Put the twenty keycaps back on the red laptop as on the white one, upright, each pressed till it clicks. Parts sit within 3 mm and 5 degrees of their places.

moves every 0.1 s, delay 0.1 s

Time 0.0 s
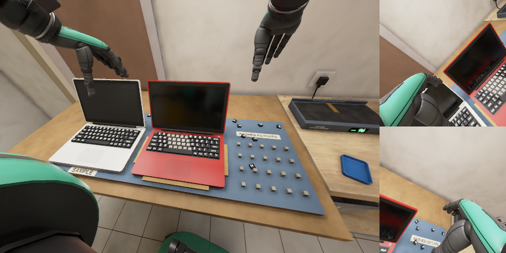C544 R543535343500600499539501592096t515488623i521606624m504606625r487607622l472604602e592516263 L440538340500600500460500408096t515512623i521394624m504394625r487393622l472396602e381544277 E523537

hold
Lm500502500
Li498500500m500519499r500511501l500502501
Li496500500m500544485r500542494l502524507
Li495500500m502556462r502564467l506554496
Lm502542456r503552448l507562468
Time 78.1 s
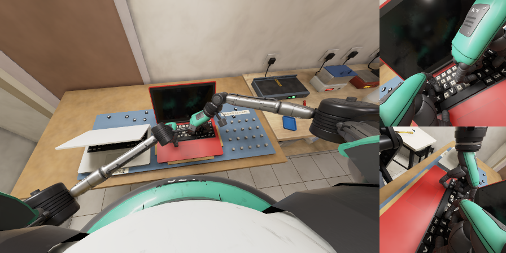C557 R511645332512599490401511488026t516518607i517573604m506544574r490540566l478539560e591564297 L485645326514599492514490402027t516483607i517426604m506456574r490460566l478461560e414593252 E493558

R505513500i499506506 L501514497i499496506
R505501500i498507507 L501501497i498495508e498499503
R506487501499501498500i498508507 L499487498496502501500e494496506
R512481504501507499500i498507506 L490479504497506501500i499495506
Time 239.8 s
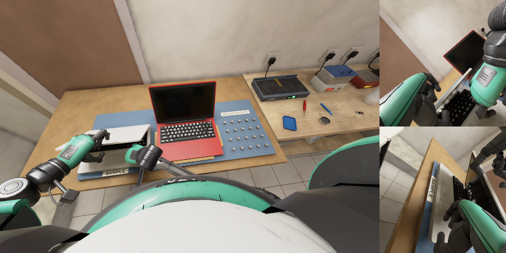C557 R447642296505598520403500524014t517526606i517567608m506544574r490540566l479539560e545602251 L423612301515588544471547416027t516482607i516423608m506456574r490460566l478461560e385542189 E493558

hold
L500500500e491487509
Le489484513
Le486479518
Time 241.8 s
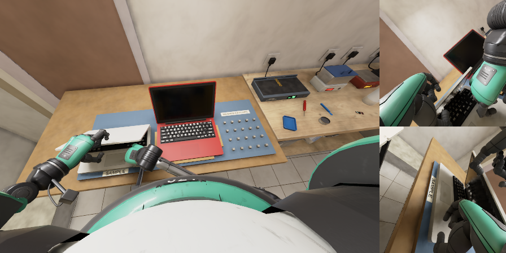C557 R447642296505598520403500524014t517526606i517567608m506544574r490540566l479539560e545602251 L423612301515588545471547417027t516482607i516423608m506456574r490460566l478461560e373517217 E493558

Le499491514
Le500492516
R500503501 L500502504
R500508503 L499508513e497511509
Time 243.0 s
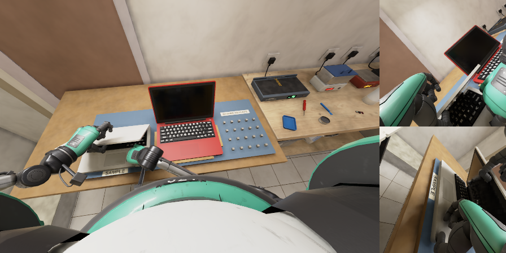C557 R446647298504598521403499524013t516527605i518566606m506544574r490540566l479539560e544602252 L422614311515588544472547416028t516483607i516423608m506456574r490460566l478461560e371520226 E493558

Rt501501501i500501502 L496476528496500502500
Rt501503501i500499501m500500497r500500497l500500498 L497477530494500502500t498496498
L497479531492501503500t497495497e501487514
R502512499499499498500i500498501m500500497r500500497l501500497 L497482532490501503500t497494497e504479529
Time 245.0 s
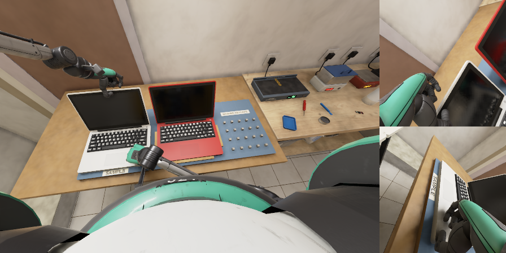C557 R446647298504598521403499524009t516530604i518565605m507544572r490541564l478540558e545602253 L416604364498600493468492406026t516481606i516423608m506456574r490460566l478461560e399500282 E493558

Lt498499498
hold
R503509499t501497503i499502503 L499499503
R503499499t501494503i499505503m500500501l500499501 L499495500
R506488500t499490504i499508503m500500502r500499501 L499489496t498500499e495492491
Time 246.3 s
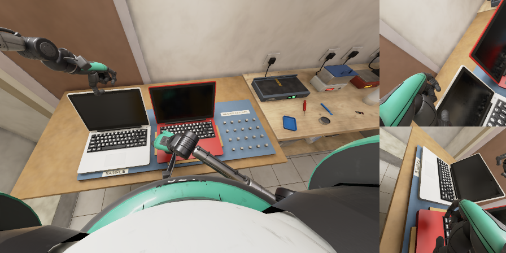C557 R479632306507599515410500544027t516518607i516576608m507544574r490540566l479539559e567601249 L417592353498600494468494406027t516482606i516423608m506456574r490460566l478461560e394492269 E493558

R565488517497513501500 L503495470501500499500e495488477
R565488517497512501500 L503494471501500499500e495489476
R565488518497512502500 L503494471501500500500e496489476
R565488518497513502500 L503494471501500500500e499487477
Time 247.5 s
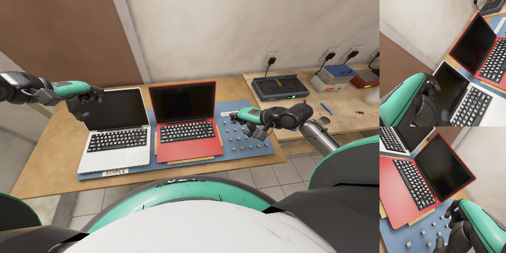C557 R555617323501600501444500583027t516518607i516576608m507544574r490540566l479539559e608577231 L421586322500600500468500405027t516482606i516423608m506456574r490460566l478461560e397475246 E493558

R518496504
hold
R501500500
hold
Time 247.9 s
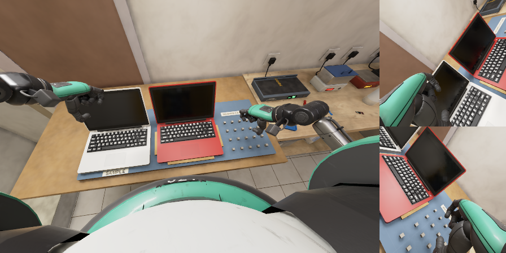C557 R561615324500600500448500586027t516518607i516576608m507544574r490540566l479539559e609575228 L421586322500600500468500405027t516482606i516423608m506456574r490460566l478461560e398475245 E493558

hold
hold
hold
hold
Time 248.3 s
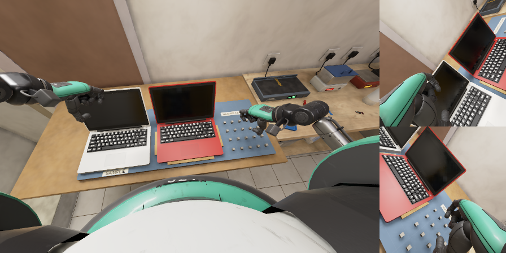C557 R561615324500600500448500586027t516518607i516576608m507544574r490540566l479539559e609575228 L421586322500600500468500405027t516482606i516423608m506456574r490460566l478461560e397475245 E493558

hold
hold
hold
hold
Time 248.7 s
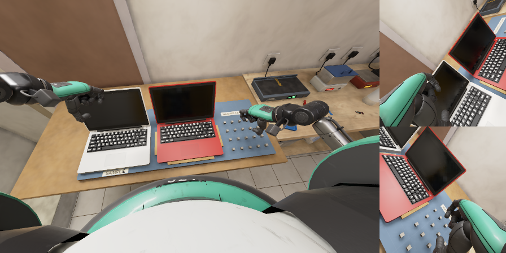C557 R561615324500600500448500585027t516518607i516576608m507544574r490540566l479539559e609575228 L421586322500600500468500405027t516482606i516423608m506456574r490460566l478461560e397475245 E493558

done
